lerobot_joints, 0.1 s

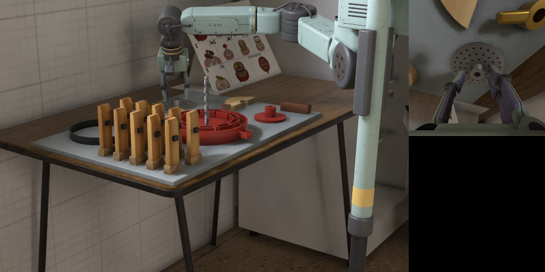R joints 31 97 -93 74 -101 90 -89, 891 7 50, 22 -24 -95, 74 67 0, 49. Torso joints 570. Camera -679 1269 554, 72 -63 -30, -66 -75 -1
{"j1.pos": 31.0, "j2.pos": 97.4, "j3.pos": -93.0, "j4.pos": 74.3, "j5.pos": -101.1, "j6.pos": 89.6, "j7.pos": -88.7, "grip.pos": 41, "t1.pos": 570.4}

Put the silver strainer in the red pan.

{"j1.pos": 31.0, "j2.pos": 97.1, "j3.pos": -93.3, "j4.pos": 74.4, "j5.pos": -101.3, "j6.pos": 89.2, "j7.pos": -88.5, "grip.pos": 18, "t1.pos": 570.5}
